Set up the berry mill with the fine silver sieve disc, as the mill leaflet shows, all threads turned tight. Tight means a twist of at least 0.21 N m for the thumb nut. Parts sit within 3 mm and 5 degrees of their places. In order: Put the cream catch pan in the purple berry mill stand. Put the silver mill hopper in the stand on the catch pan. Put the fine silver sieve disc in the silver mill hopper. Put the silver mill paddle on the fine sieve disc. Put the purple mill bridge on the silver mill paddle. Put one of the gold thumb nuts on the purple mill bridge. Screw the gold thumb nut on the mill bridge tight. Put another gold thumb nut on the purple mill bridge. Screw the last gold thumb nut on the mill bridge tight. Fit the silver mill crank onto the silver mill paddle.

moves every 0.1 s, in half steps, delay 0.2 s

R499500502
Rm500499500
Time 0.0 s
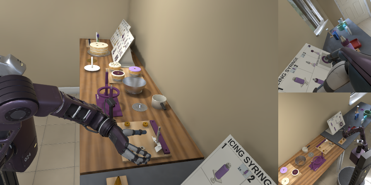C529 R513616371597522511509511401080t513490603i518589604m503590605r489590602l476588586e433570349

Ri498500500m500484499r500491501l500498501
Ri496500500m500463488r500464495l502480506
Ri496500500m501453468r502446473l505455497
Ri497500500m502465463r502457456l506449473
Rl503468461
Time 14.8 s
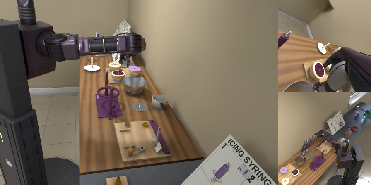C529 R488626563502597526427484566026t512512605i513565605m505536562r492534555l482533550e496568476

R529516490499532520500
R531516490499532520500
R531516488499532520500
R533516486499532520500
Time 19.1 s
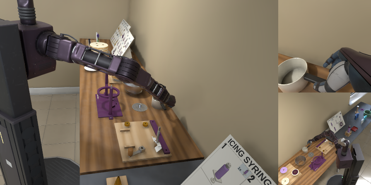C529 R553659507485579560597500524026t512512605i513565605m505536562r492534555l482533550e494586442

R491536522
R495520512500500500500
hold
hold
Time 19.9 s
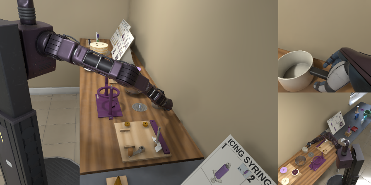C529 R552668512485579560597500523022t512515605i513563605m505536562r492534555l482533550e494594447

Rt500504500i500496500
Rt500504500i500496500
Rt500505500i500496500
Rt500505500i500496500
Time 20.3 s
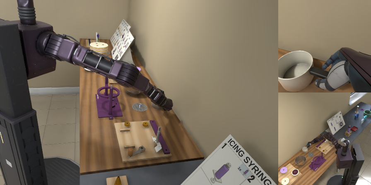C529 R552668512485579560597500523014t512521605i513558605m505536562r492534555l482533550e494594447

Rt500505500i500496500
Rt500505500i500495500
Rt500500499i500495500
Rt500503499i500499499
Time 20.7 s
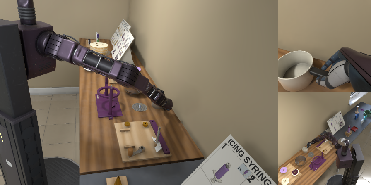C529 R552668512485579560597500523007t512525605i513554605m505536562r492534555l482533550e494594447

Rt501516495i502487495m500500499r500500499l501500499
Rt504529488i505475488m500500497r500500497l501500498
Rt505536481i507468482
R498486500m500500497l501500498
R498472500m500500497r500500498l501500498
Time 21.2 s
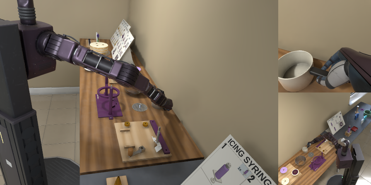C529 R552668512485579560597500523005t512527604i513552605m505537561r492534554l482533549e494594447

R498458500t504531485i506471485r500500498
R496452500m500500497r500500498l500500498
R496468500t505534482i507469482r500500498l500500498
R498486500m500500498r500500498
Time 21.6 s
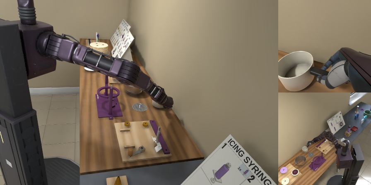C529 R552663512486579559597500523004t512527604i513551605m505537558r492534552l483533547e494589446

Rm500500498r500501498l500501498
Rm500500498r500501498
hold
R498490500e500494502
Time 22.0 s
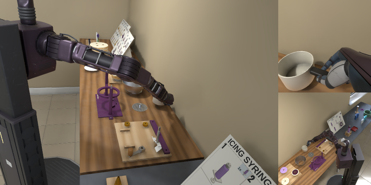C529 R552660512485579559597500523004t513527604i513551605m505537555r492534549l482533545e495586445

R498478500m500501499r500501499l500501499e500482502
R498464502e500470500
R496454502e500460500
R496446500e500450498
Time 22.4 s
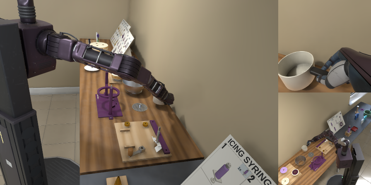C529 R552658512485579559597500523004t513527604i513551605m505537553r492535548l482534543e495584445

R498444500e500450500
R498450500e500454500
R498458500e500462500
R498464500e500468500
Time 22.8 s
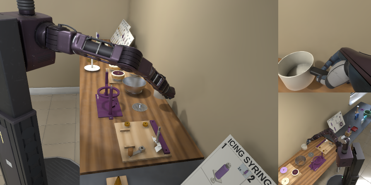C529 R552648512486579559597500523005t513527604i513551605m505538553r492536548l482535543e495574445

R498466500e498468500
R498460500e498464500
R496454500e500458500
R498452500e500458500
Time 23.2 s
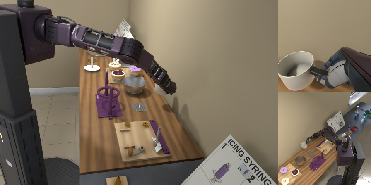C529 R552640512485579559597500523005t513527604i513551605m505538553r492536548l482535543e495566445

R498456500e500462500
R498462500e498464500
R496460500e500464500
R496458500e500464500
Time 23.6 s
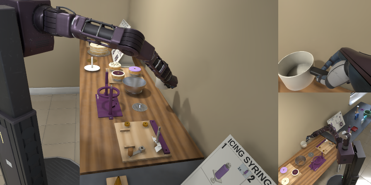C529 R552630512485579559597500523005t513527604i513551605m505538553r492536548l482535543e495557445

R498460500e500466502
R498470500t503534481e500474504
hold
R498494500
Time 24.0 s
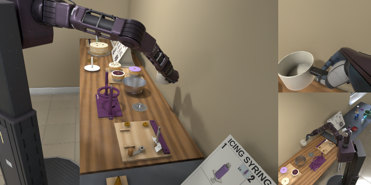C529 R552622512485579559597500523005t513527604i513551605m505538553r492536548l482535543e495549445

hold
hold
hold
hold
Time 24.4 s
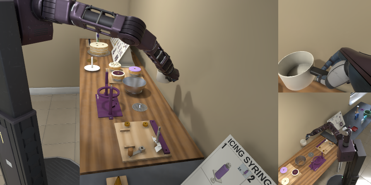C529 R552621512485579559597500523004t513527604i513551605m505538553r492536548l482535543e495547445

B500503496
B501507489
B502512482
R494494502 B503517475
B503521469
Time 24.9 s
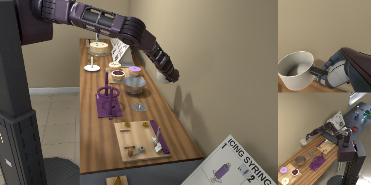C529 R552621510486579560598501522004t513527604i513551605m505538553r492536548l482535543e493547444

B504525463
B505529457
B506533450
B507536445
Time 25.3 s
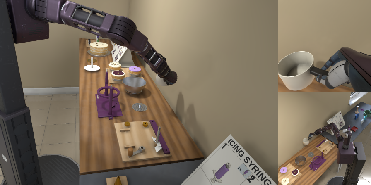C529 R547621500492579561599500513004t513527604i513551605m505538553r492536548l482535543e484547440

B508540440
B508543436
B509546431
B510548429
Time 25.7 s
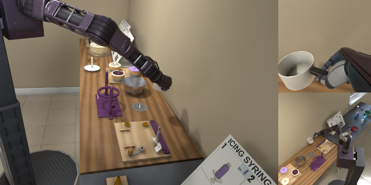C529 R539621483502579561600500497004t513527604i513551605m505538553r492536548l482535543e466547434

B510550424
B511552421
Rt502534482i507468482 B511553419
B512555417
